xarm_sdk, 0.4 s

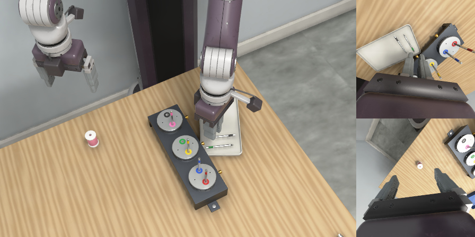R 359 -321 213, 0 0 -100, 44 90 0, 94. L 506 -32 94, 11 -6 -99, 65 -75 12, 16. Camera 1004 -222 983, -53 11 -84, 27 96 -4
right.set_servo_cartesian([359.2, -321.0, 212.8, 179.7, 0.0, 153.7])
right.set_gripper_position(850)
left.set_servo_cartesian([506.0, -32.2, 93.7, 173.3, -2.5, 41.1])
left.set_gripper_position(142)

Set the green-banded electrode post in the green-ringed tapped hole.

right.set_servo_cartesian([359.6, -321.1, 212.6, 179.7, 0.0, 153.7])
left.set_servo_cartesian([505.0, -27.6, 87.4, 180.5, 0.2, 77.2])
